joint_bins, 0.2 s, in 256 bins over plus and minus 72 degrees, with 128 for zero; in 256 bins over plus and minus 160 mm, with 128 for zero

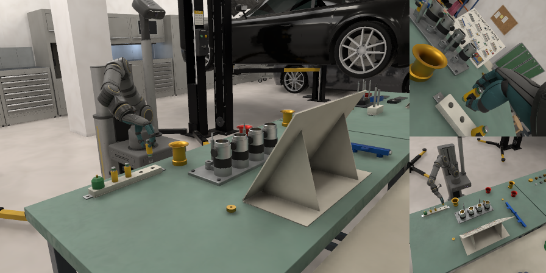R joints 75 23 36 90 40 45 -79, 497 -271 106, 26 4 -97, 95 18 26, 25, tips 13 19 105, 17 57 105, 3 57 105. Torso joints 430. Base. Camera 1359 -859 419, -68 68 -28, 71 70 -4

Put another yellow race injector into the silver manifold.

126 116 131 136 132 125 134 33 128 128 128 128 128 128 128 128 128 128 128 128 128
